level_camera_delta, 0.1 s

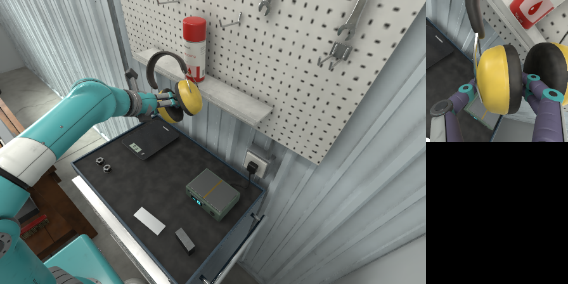R -110 389 504, 46 56 69, 81 -58 -6, 45, tips 0 -30 122, 10 30 123, -10 30 123. Camera 770, 4 72 69, 100 -6 0

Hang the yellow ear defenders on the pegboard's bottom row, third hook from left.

R516468505525514511485t500522494i500483496m500484496
